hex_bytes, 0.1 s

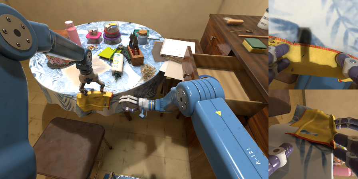R -65 591 416, -97 17 15, -17 -98 3, 59, tips 0 -39 145, 12 37 147, -12 37 147. L -232 543 477, -2 100 2, 98 1 18, 68, tips 0 43 146, 12 -42 146, -12 -43 146. Head 9 47. Camera 1320, 0 74 67, 100 0 0

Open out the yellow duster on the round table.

80080080080080080086C80080080080080080080080080080080080080080080077D800800800800800800800800800800800
